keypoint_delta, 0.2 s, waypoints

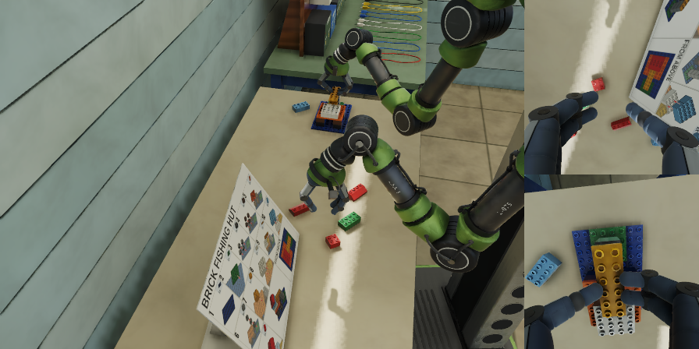R 244 893 1429, 2 100 -1, 96 -2 -29, 18, tips 0 -18 129, 12 17 130, -12 17 130. L 125 804 753, 1 100 0, -100 1 -1, 35, tips 0 27 145, 12 -25 147, -12 -25 147. Base. Camera 1724, -3 67 74, 100 4 0

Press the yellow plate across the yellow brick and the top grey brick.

R499505500515499496487500505t500507496i500496498m500496498 L500500500t500501500i500499500m500500500 B500500500
